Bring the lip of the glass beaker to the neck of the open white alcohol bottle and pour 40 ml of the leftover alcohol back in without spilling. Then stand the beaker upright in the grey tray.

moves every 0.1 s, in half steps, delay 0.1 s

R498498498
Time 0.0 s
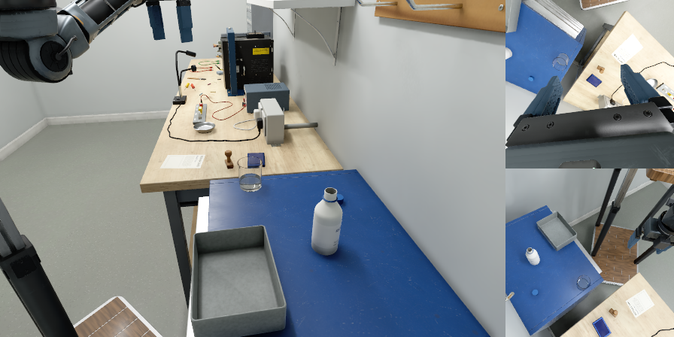C529 R451522446500600501423499564094e410487521

R500504498
R502514500
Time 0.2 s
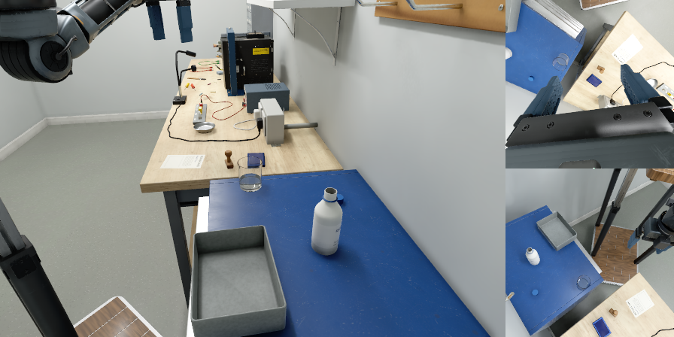C529 R451523446500600501423499564094e410487522

R508532501500498500500
R514554502
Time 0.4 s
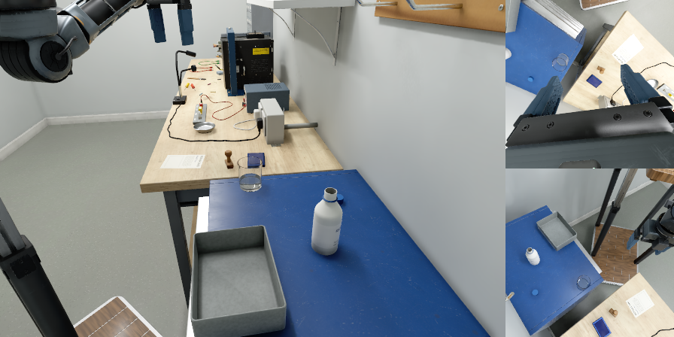C529 R452526446500600501423499563094e411489522

R523576504496494499500
R532592507492488499500
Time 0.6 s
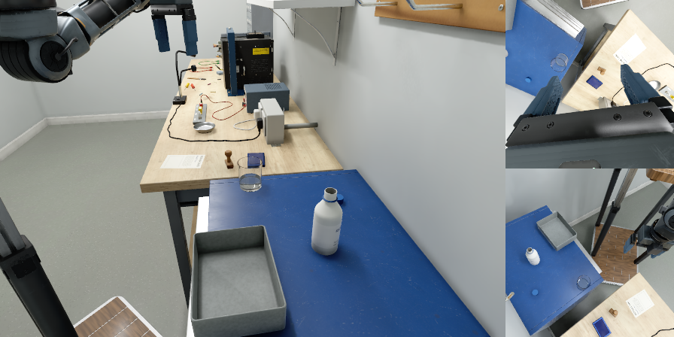C529 R454534447500600499422500562094e412494524

R538600510488482500500
R542602510484478499500
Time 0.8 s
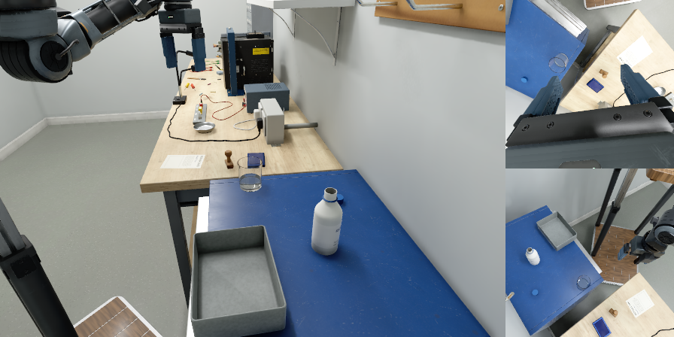C529 R458545448499600495418502557094e412502526

R545598513477476498500
R549590514471476498500
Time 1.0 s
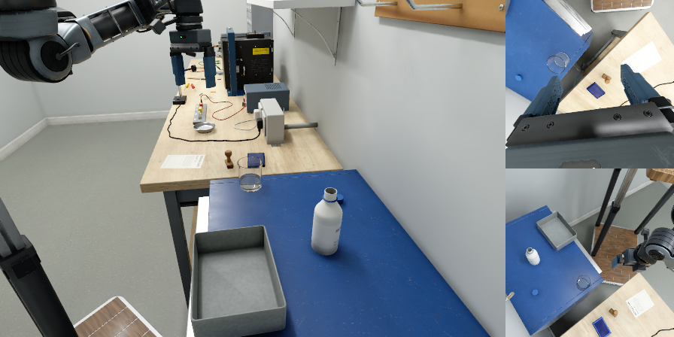C529 R463556449501599487413507549094e411512529

R551582514470476501500
R551572514470476503500
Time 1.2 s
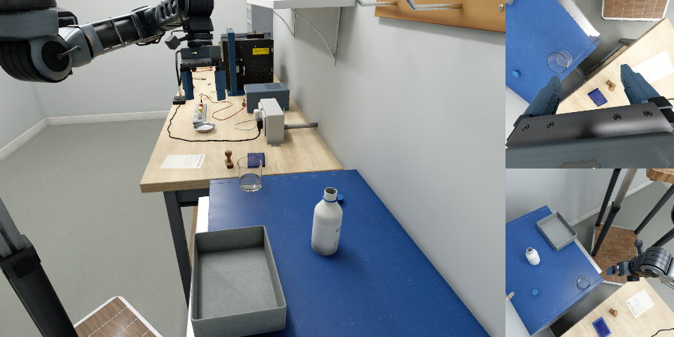C529 R468565450502597476409512541094e409524531

R551562512470476503500
R549556513468476505500e478584501
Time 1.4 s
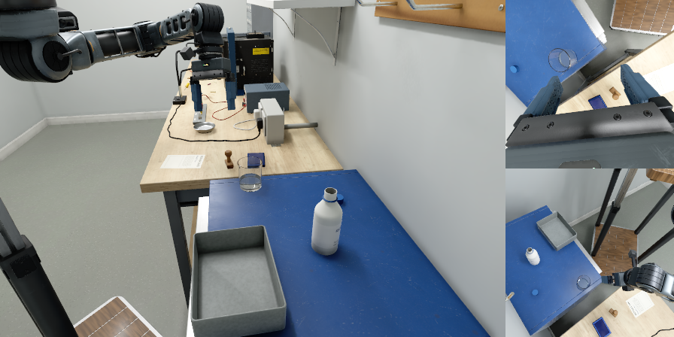C529 R473572452503594466406514531094e406533531

R546550511468478505500e481576497
R546542509469478507500e485570494
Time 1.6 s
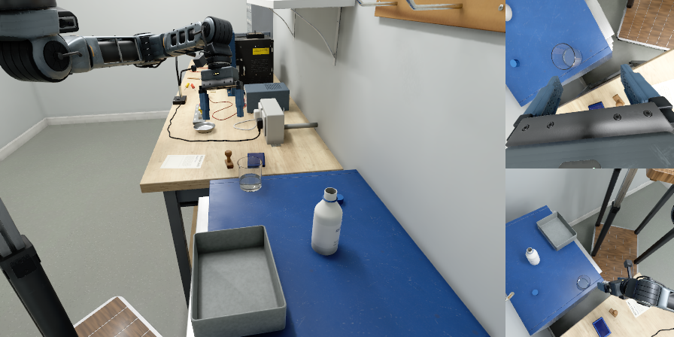C529 R478578453504589455404515522094e404541531

R541538506469478509500
R539534502469478509500
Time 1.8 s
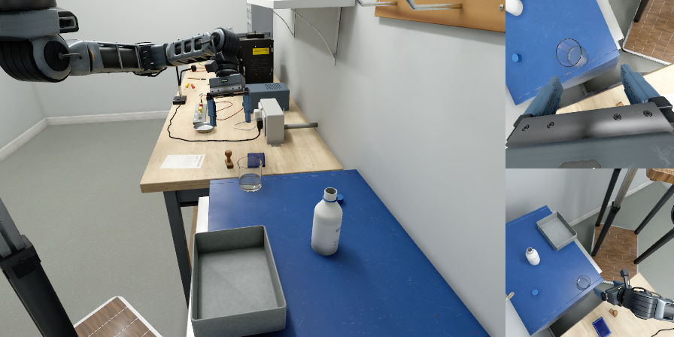C529 R483582454505584446402513512094e404549530

R536534496469478511500
R531536493470480513500
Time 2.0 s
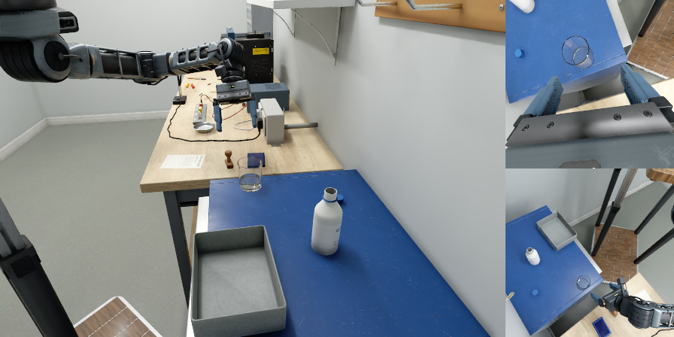C529 R487586454506577437401510503094e403556528

R526540488474482514500
R520542483480484513500
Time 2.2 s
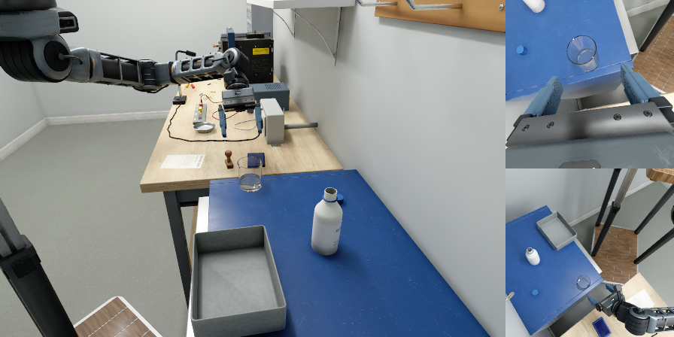C529 R490590453507571430400505496094e403562526

R513538480489488510500
R507528483495494505500
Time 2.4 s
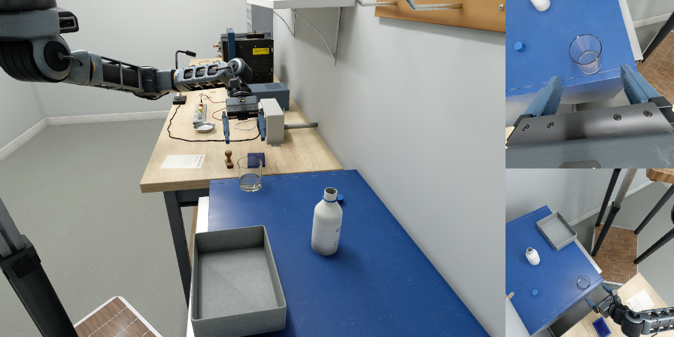C529 R492595451507567426400500491094e403566524

R502514489
R499504494
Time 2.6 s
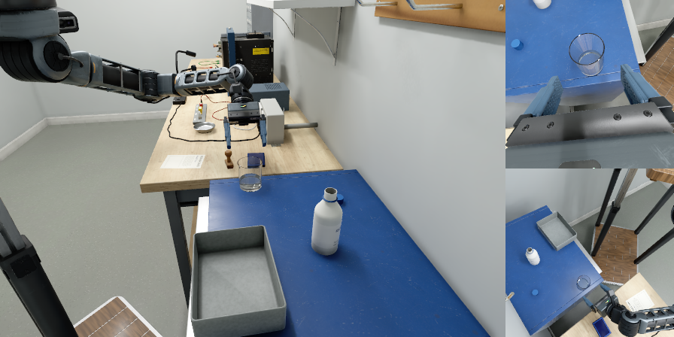C529 R492597449507567426400499490094e404568523

hold
hold
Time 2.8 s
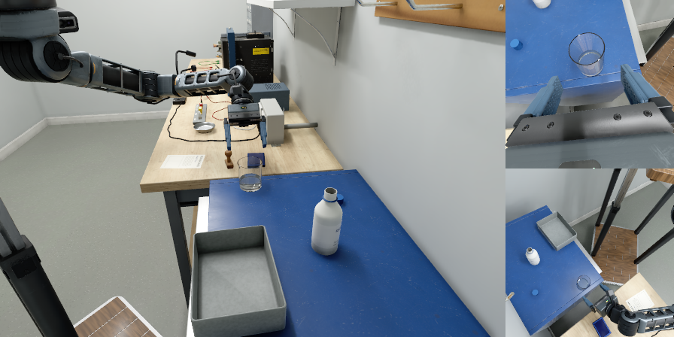C529 R492597449507567426400500490094e404568523

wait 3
R498494498e501492504
hold
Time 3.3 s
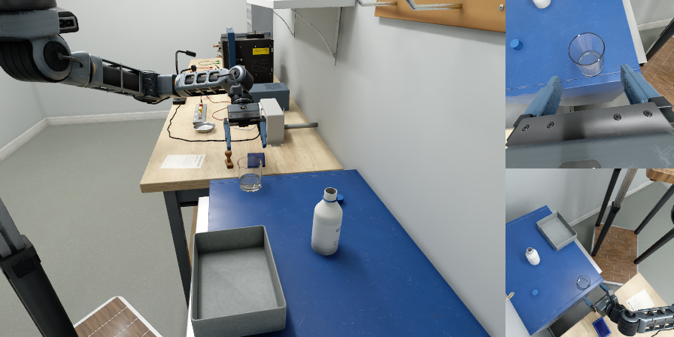C529 R492597449507567426400500490094e404567523

hold
R500496498
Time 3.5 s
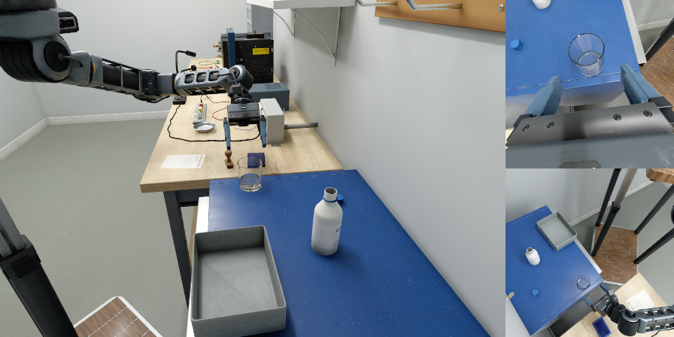C529 R492597449507567426400500490094e404567524

hold
R499498496
R501502492
R502506486
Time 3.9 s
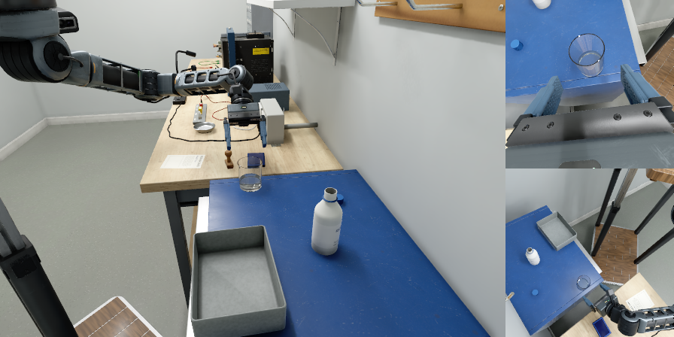C529 R492597449507567426400500490094e404567523

R502514475
R504522463
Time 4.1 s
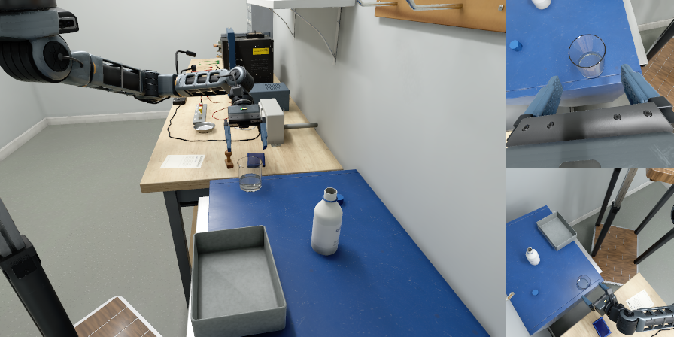C529 R492598447507567426400500490094e405568523

R507532452500498500500
R506540446
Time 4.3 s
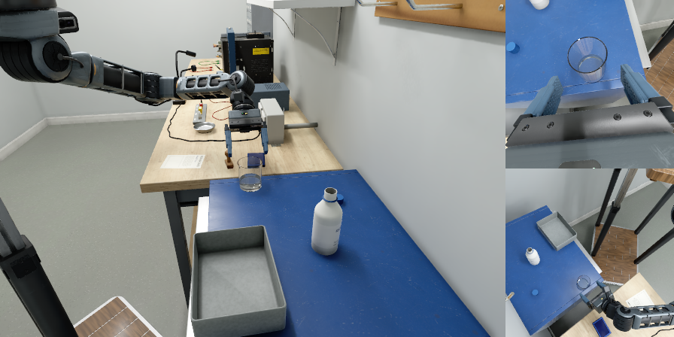C529 R493602442507567426401500490094e406570521

R506542446
R504540451
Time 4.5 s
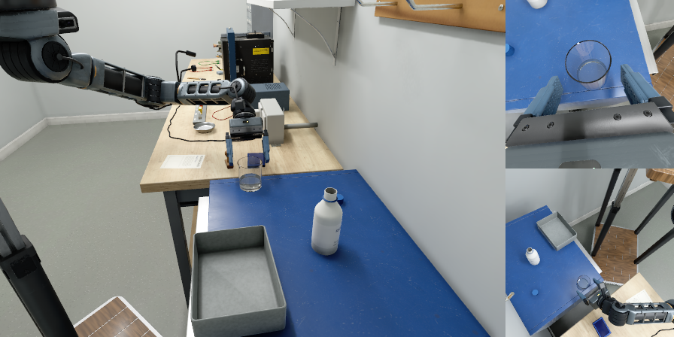C529 R494607436508567426401500490094e408573518

R504534459
R503526465502500500465e512510488
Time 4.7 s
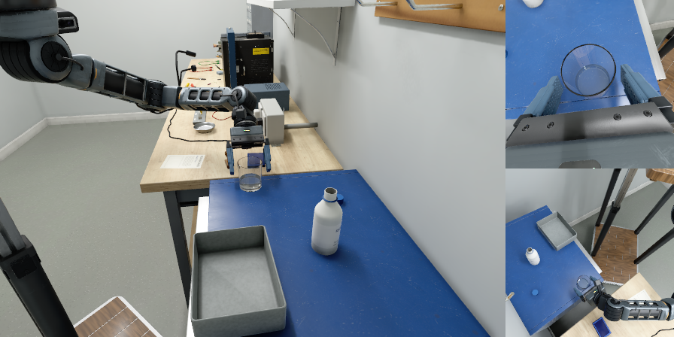C529 R494611432508567426401500489094e410576516

R500518476e509504493
R499510484e505502495
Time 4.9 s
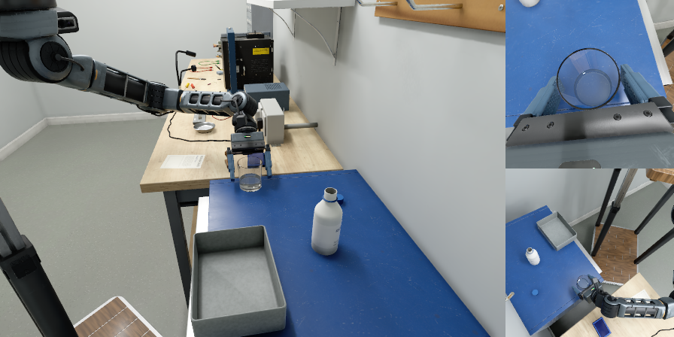C529 R495613429508567426401500489094e411576515

hold
hold
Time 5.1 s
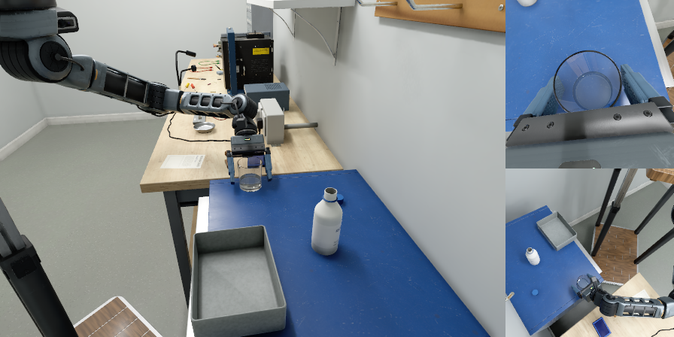C529 R495614428508567426401500490088e411576515

hold
hold
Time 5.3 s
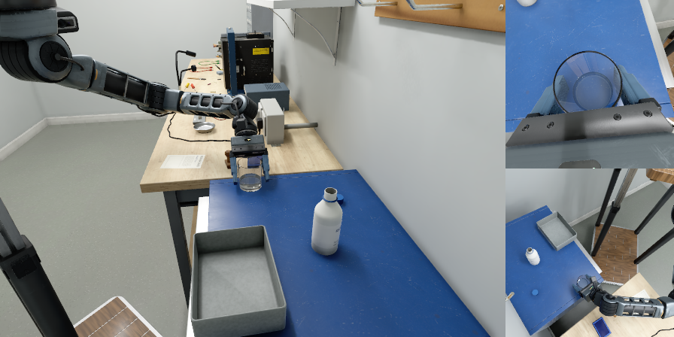C529 R495614428508567426401500489072e411576515

R500498498
hold
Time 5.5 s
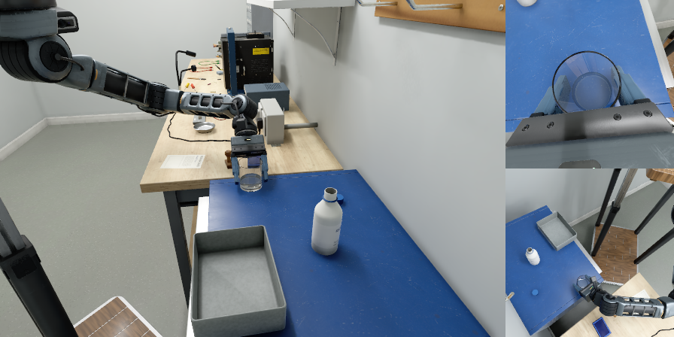C529 R495614428508567426401500489071e411576515

hold
hold
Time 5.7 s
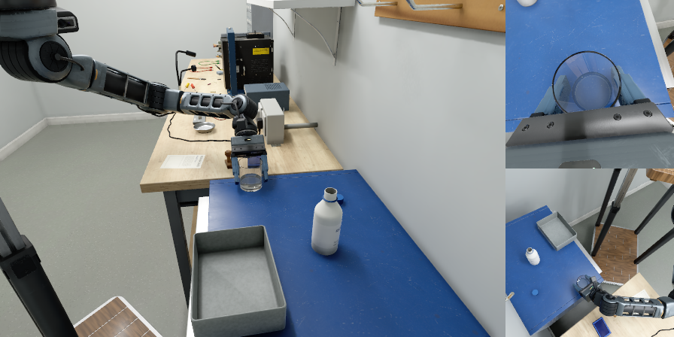C529 R495614428508567426401500489071e411576515

R500492498
R500484498
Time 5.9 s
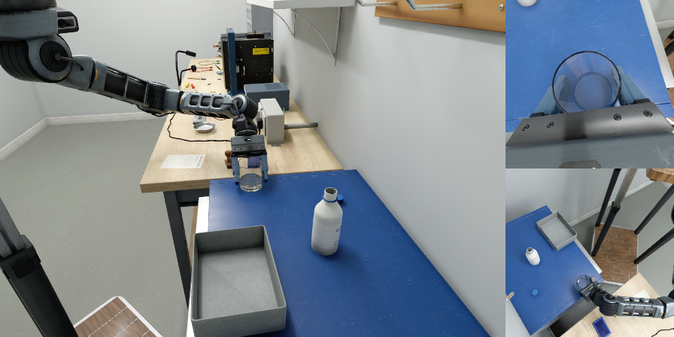C529 R495614428508567426401500489071e411576515

R501468496
R503456493
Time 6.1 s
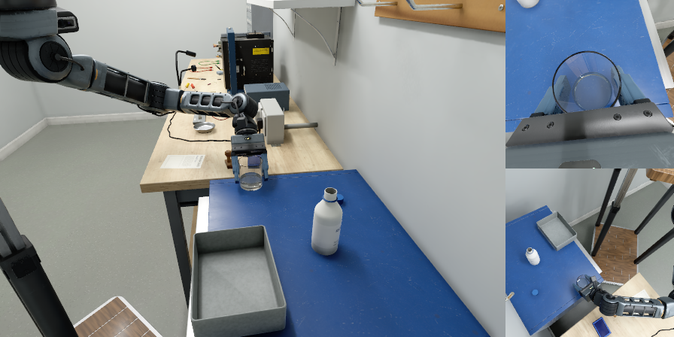C529 R495611428508567426401500489071e412575515

R510442486
R519434479
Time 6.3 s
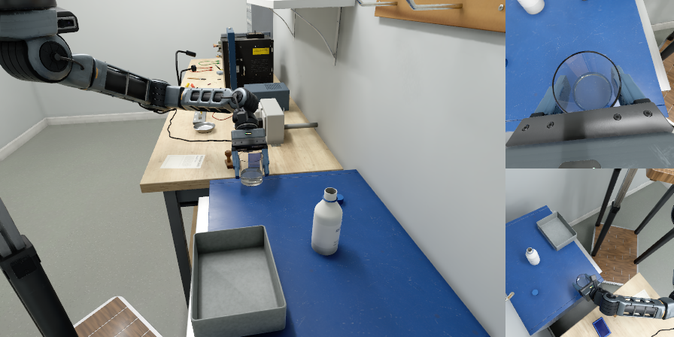C529 R496606427508567427401500489071e414573516

R537430468508500497500e558446495
R550432460515500496500e581426485
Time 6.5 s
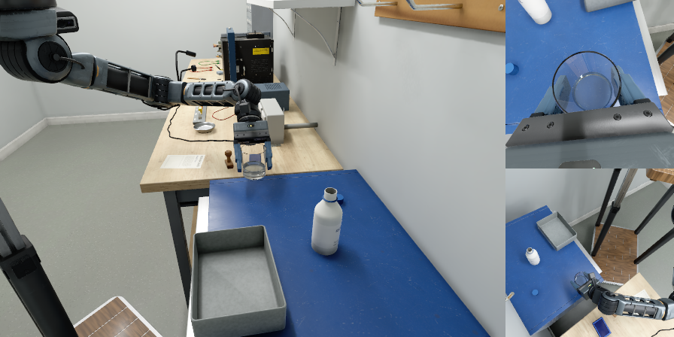C529 R500599424508569428401501489071e420568515

R558442458525500494500e589414476
R561454462533500491500e590412465
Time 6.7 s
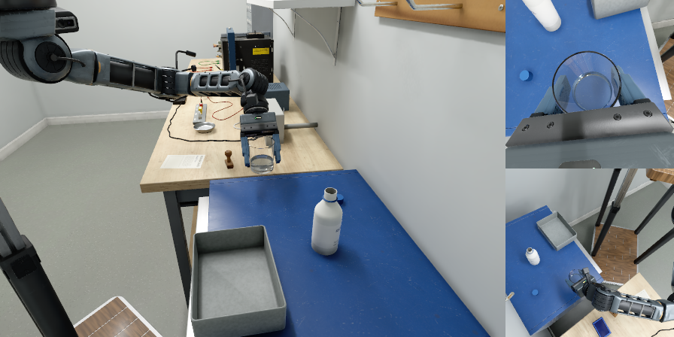C529 R506593420509575434401503490071e429559513

R563462462537500488500e586414456
R562466460537500488500e586412444
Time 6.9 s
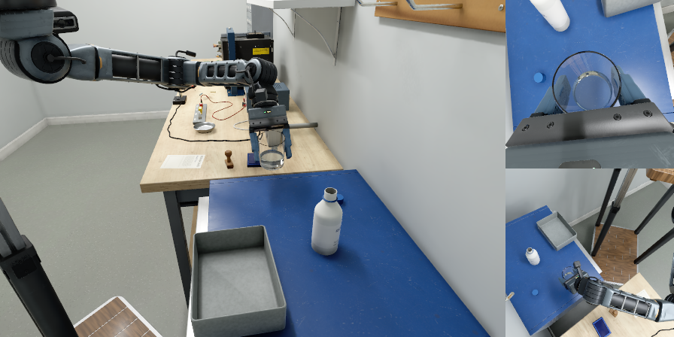C529 R513590416512582445401508491071e439549509

R564470457535500490500e582416432
R566476455537498490500
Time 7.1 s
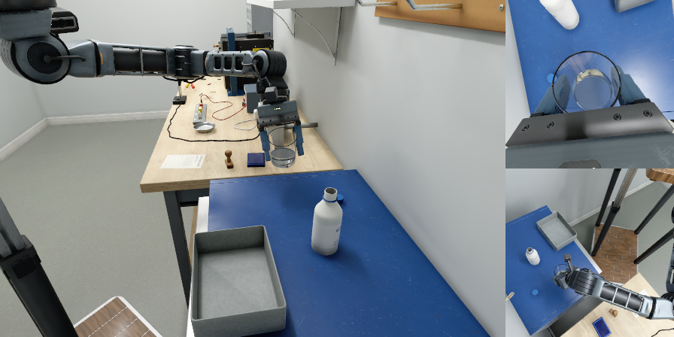C529 R520587412515589456401512492071e447540502

R565478449537498490500
R563480448537500490500
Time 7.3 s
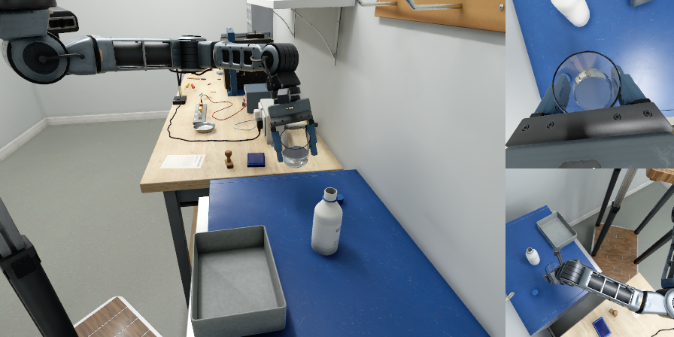C529 R527585407518593468402517494071e455533492

R556482446535500490500e557444400
R550486447533500489500e549452399
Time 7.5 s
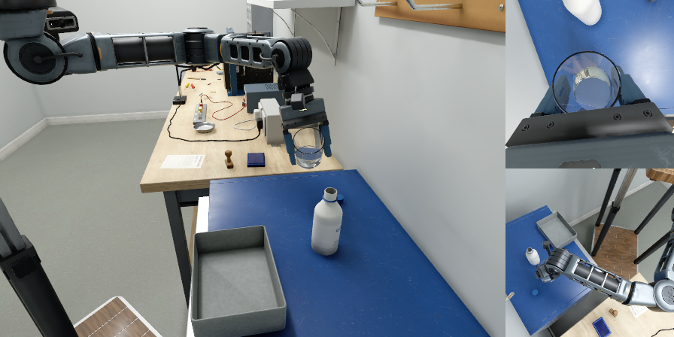C529 R533584402521596480402520496071e462528481

R540488445529500491500e539460401
R530494445525500492500
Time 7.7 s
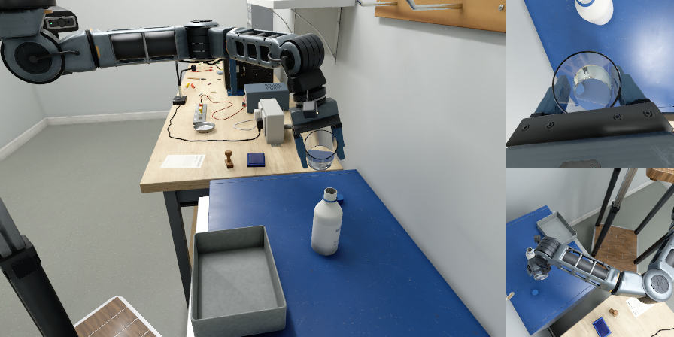C529 R538583396524597491403524499071e466523471

R516498449517500495500
R507496456510500496500
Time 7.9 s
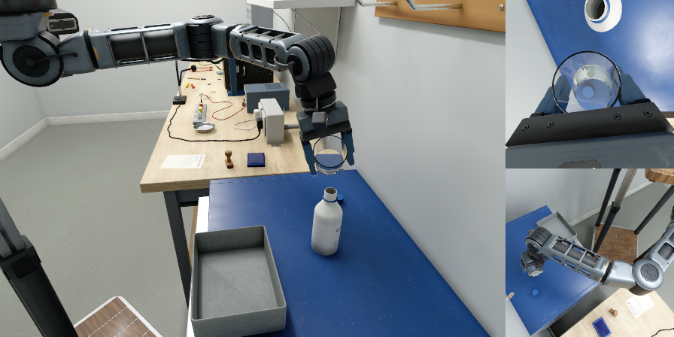C529 R541583391526597498403526501071e469522462

R499500470
R495500483502500500500
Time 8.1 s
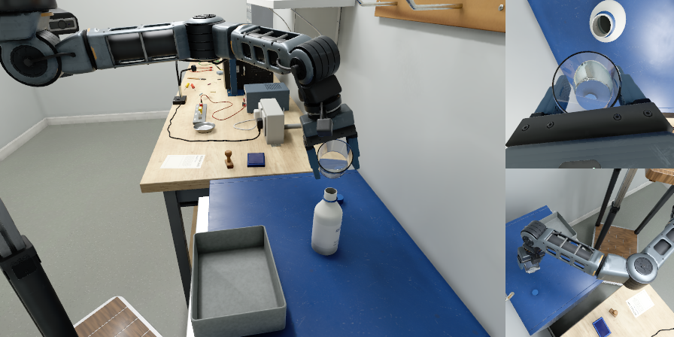C529 R541584387526597499403526501071e470522458

R495498493
hold
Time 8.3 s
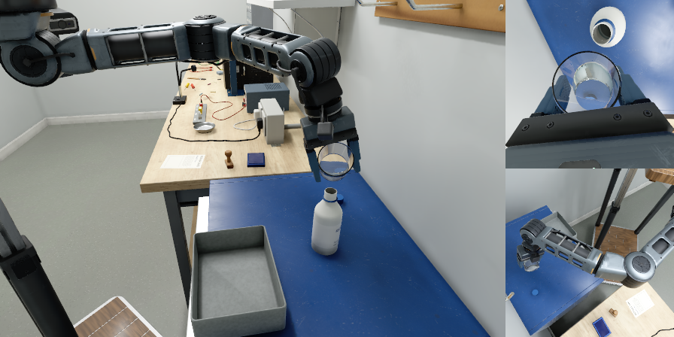C529 R541584386526597500403526501071e470522457

hold
hold
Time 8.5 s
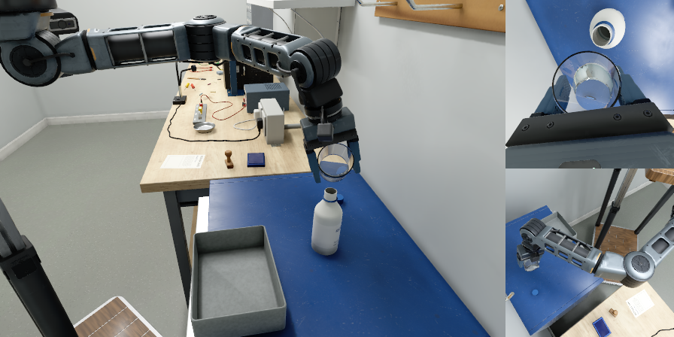C529 R541584386526597500403526501071e470522457

hold
hold
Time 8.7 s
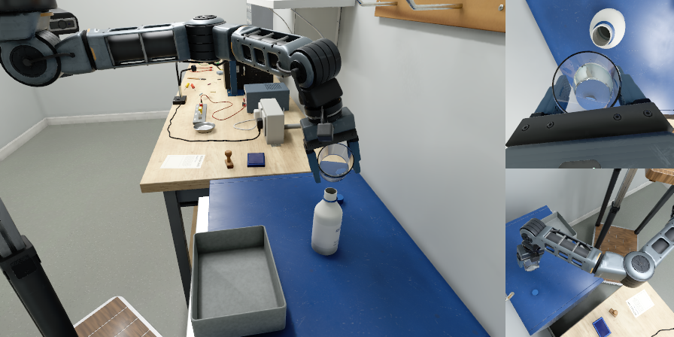C529 R541584386526597500403526501071e470522457

R496494501
hold
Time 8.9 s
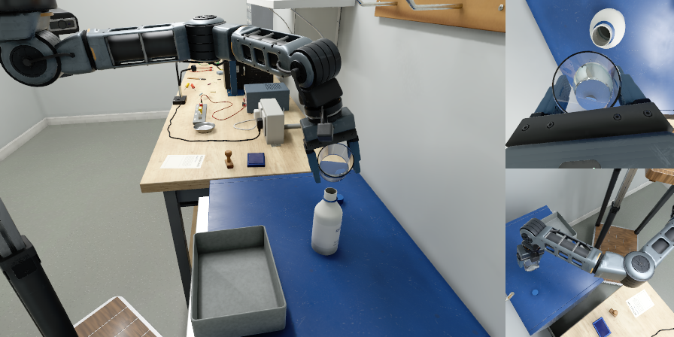C529 R541584386526597500403526501071e470522458

R496494501
R496494501
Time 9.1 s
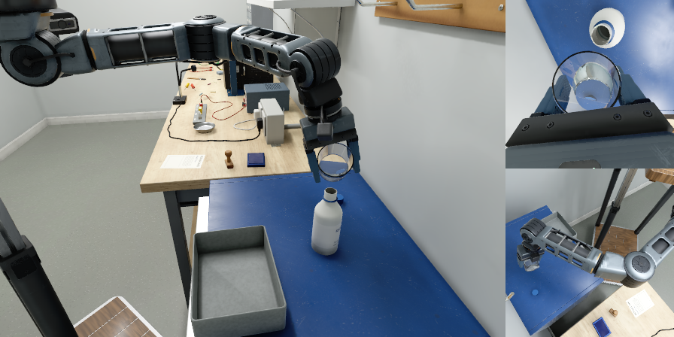C529 R541584386526597500403526501071e470522458

hold
hold
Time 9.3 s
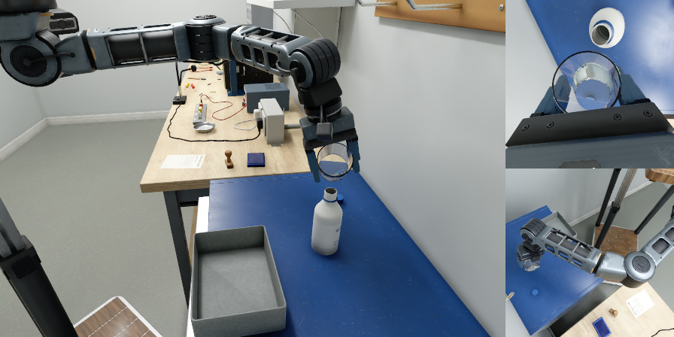C529 R540584386526597500403526501071e470522458

hold
hold
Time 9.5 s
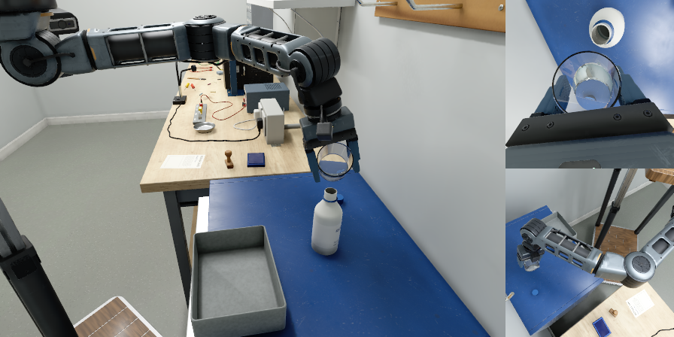C529 R540584386526597500403526501071e470522458

hold
hold
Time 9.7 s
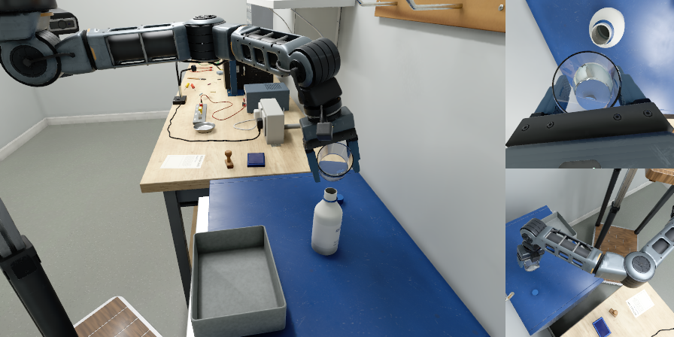C529 R540584386526597500403526501071e470522458

hold
hold
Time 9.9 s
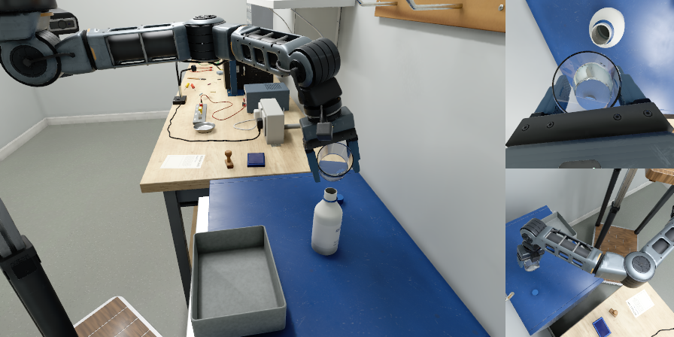C529 R540584386526597500403526501071e470522458

hold
hold
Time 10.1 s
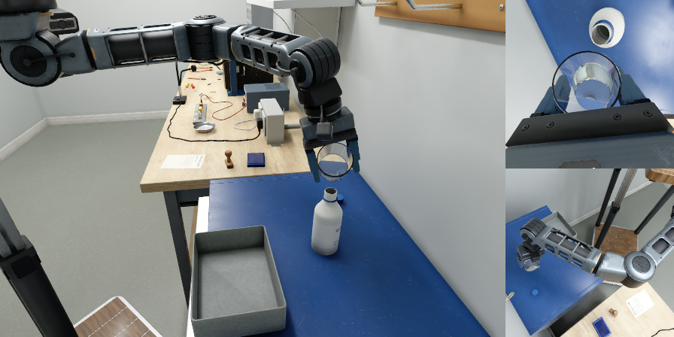C529 R540584386526597500403526501071e470522458

hold
hold
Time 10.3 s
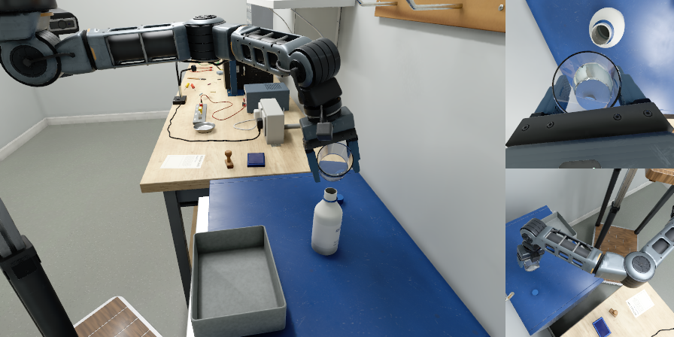C529 R540584386526597500403526501071e470522458

R496496501502500498500
R496498499504500497500
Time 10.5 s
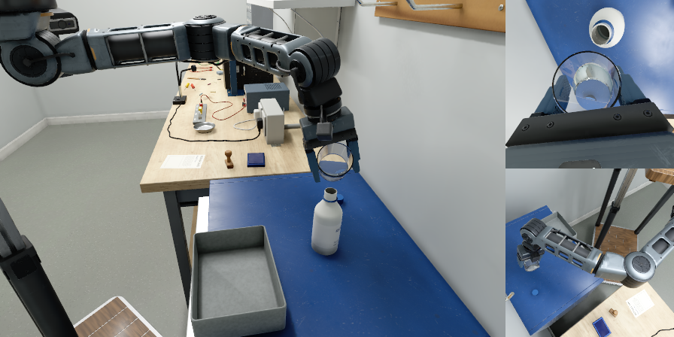C529 R540584386526596500404526501071e470522458

R496502499508500497500
R495504497512500496500
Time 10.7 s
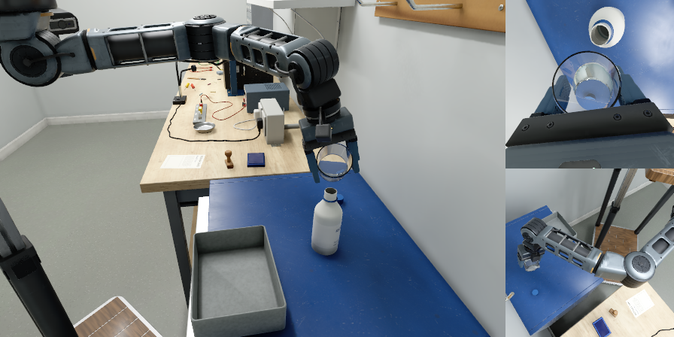C529 R540585386527596502404527502071e470522457

R493504497514500496500
R493502497514500498500
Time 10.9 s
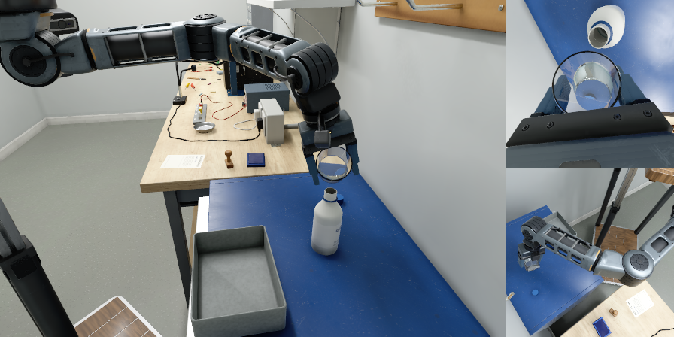C529 R540586386529596507404529503071e470521455

R496498499516500497500
R498494498517500495500e503484471
